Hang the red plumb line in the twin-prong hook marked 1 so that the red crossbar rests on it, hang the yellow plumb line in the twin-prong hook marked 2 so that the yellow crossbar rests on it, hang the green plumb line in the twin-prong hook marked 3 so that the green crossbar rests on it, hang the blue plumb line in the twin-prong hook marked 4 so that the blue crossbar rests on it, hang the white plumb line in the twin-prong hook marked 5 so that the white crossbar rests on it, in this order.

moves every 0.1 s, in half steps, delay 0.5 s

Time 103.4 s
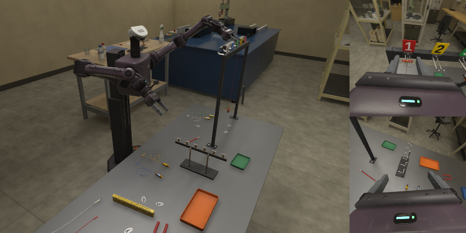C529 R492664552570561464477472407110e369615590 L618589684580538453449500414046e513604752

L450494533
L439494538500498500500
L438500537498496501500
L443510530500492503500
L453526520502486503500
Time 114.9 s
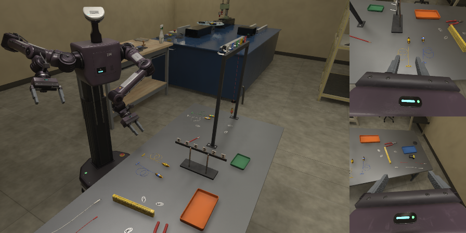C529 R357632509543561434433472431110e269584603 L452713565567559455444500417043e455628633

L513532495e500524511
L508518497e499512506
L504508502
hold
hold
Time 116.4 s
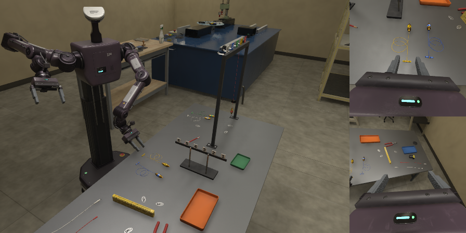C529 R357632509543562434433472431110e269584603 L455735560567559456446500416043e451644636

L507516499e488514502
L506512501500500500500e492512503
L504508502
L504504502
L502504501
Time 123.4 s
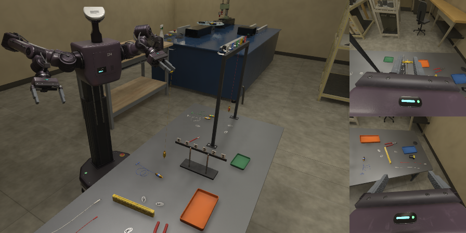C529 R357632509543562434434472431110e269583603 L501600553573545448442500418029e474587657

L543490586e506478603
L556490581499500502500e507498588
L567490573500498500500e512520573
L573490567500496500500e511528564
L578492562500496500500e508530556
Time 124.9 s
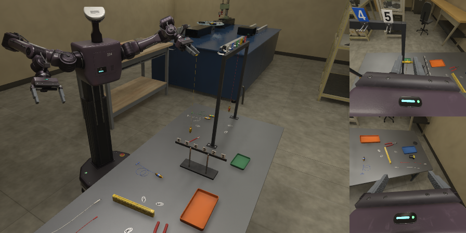C529 R357632509543561434434472431110e269584603 L539594612571545447440500420029e484589717

L562490579500496500500
L563490582498496499500
L563492582
L561490581500496500500
L555488579
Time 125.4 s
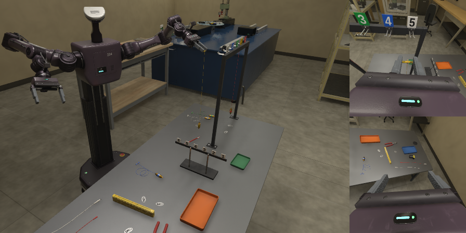C529 R357632509543561434434472431110e269584603 L553591630573545449443500418029e482594727

L549488574501496498500
L544490569499496497500
L539490561499496497500
L540490554500496500500
L542488549500496500500
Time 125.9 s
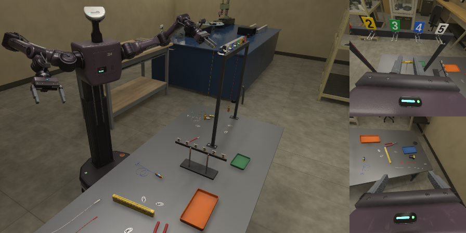C529 R357632509543561434434472431110e269584603 L569589650575545451445500416029e480598733

L544488543500496500500e502480486
L542490538501496498500
L538488534499496497500
L525494522
L513494510
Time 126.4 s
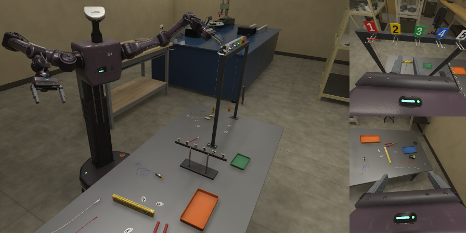C529 R357632509543561434434472431110e269584603 L583587668577544454448500414029e480599734

L503496503
hold
hold
hold
L497496501
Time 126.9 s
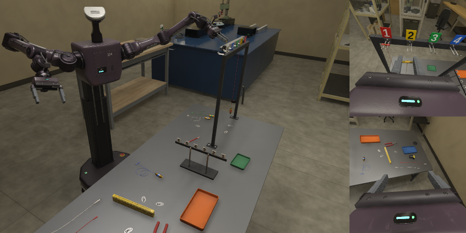C529 R357632509543561434434472431110e269584603 L592586675578544455450500413029e480595731

hold
hold
hold
hold
L502496496
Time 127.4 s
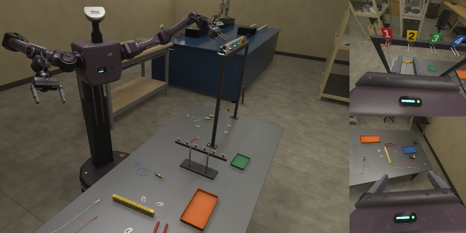C529 R357632509543561434434472431110e269584603 L593586675578544455450500413029e481595730

L506496492
L508498486
L512498483
L512496483502500501500
L512494483
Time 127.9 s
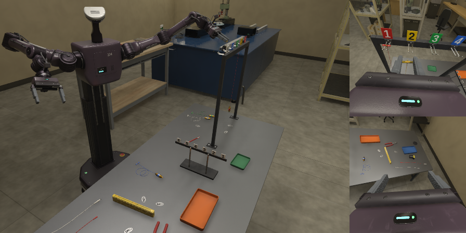C529 R357632509543561434434472431110e269584603 L593585675578544455450500413029e481594730

L512494483
L513496486
L514498489
L515498491
L515500491
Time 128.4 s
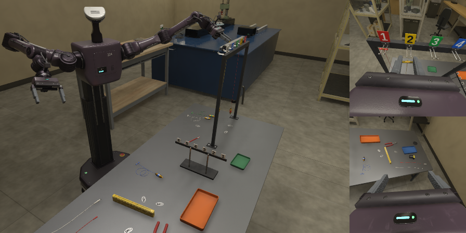C529 R357632509543562434434472431110e269584603 L597585671577545455450500413029e482592725

L516504489
L516508489
L513510490
L509510493
L507506494500500500517
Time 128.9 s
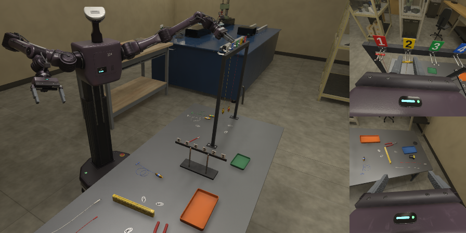C529 R357632509543561434434472431110e269584603 L602586667577545455450500413029e484588715

L503502499
L498498499
hold
hold
hold
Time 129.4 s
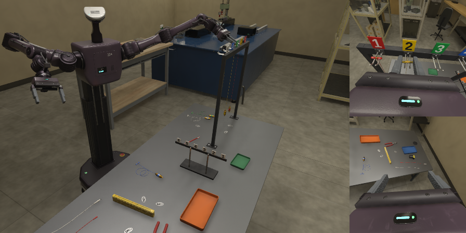C529 R357632509543561434434472431110e269584603 L607588665577545456450500413029e485587710

hold
hold
hold
hold
L492498499
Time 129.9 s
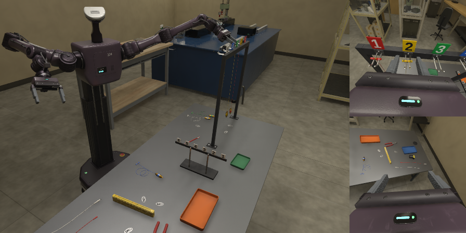C529 R357632509543561434433472431110e269584603 L607589665577545455450500413046e485586707

hold
hold
L495498502
hold
hold
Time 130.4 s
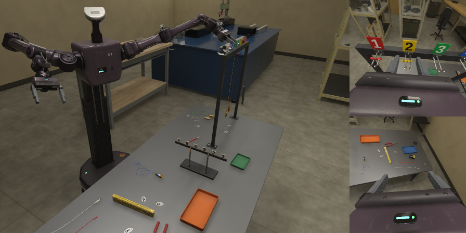C529 R357632509543562434434472431110e269584603 L607589664577545455450500413046e485587708

hold
hold
hold
hold
hold
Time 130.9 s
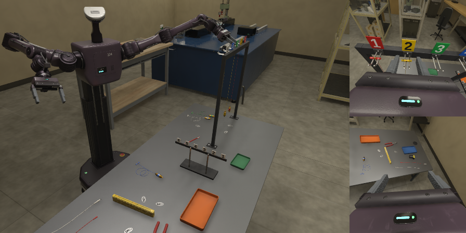C529 R357632509543561434434472431110e269584603 L607589664577545455450500413046e485587708

hold
hold
hold
hold
hold
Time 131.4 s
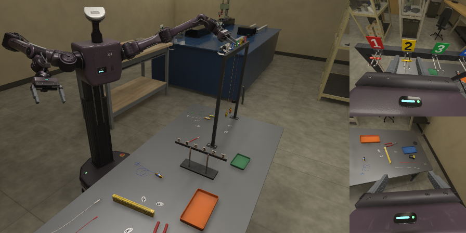C529 R357632509543561434434472431110e269584603 L607589664577545455450500413046e485587708

hold
hold
hold
hold
hold
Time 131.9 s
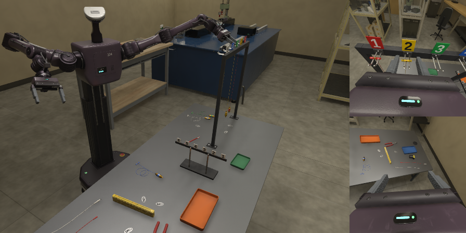C529 R357632509543561434434472431110e269584603 L607589664577545455450500413046e485587708

hold
hold
hold
hold
hold
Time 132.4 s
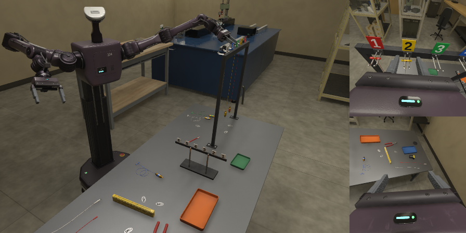C529 R357632509543561434434472431110e269584603 L607589664577545455450500413046e485587708

hold
hold
hold
hold
hold
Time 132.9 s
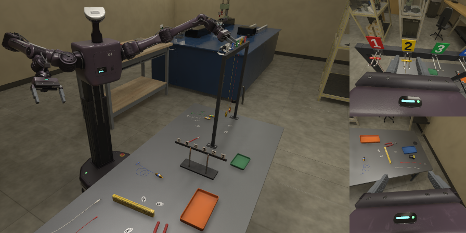C529 R357632509543561434434472431110e269584603 L607589664577545455450500413046e485587708

hold
hold
hold
hold
hold
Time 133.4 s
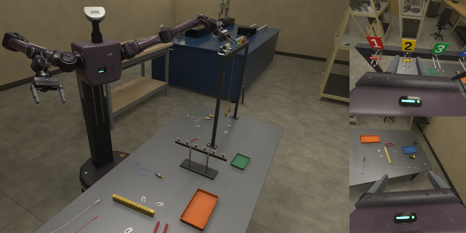C529 R357632509543561434434472431110e269584603 L607589664577545455450500413046e485587708

hold
hold
hold
hold
hold
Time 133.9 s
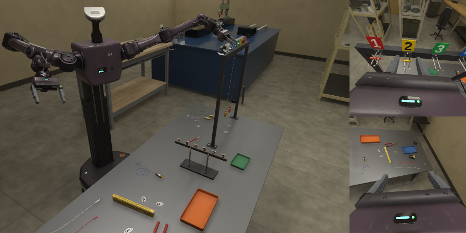C529 R357632509543561434434472431110e269584603 L607589664577545455450500413046e485587708

hold
hold
hold
hold
hold
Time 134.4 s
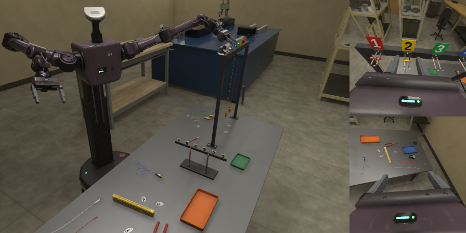C529 R357632509543561434434472431110e269584603 L607589664577545455450500413046e485587708

hold
hold
hold
hold
hold
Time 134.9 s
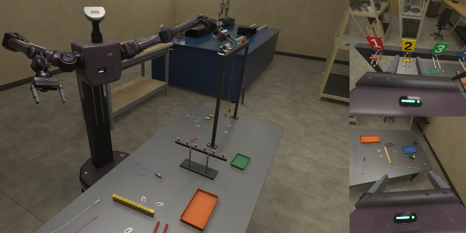C529 R357632509543561434434472431110e269584603 L607589664577545455450500413046e485587708

L495498502498500499497
L489498504
L481498509
L470496518
L456494527
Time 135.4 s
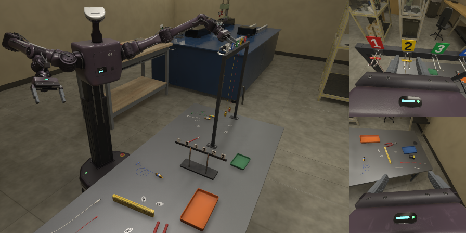C529 R357632509543561434434472431110e269584603 L607589664577545455450500413046e485587708

L444494533
L439500535
L442512534
L450534529501500503500
L462552523
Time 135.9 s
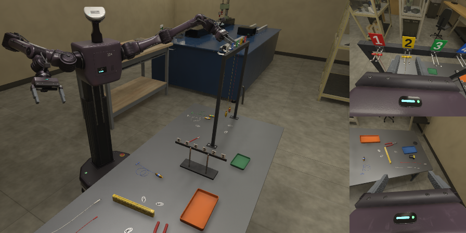C529 R357632509543562434434472431110e269584603 L601588668578544455450500413043e484591720

L473574517503498503500
L481588514503496503500
L486596511501496503500
L486598511
L486598511501498503500
